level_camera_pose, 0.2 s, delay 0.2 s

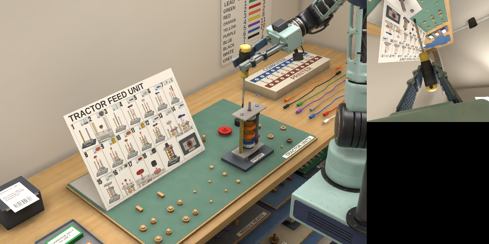R 152 582 1288, -84 35 -41, 44 -1 -90, 30. Base. Camera 1748, -2 52 86, 100 4 0
R538645572416535459544499410030 B500500500

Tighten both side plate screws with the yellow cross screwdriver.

R538647572438534429575499434000
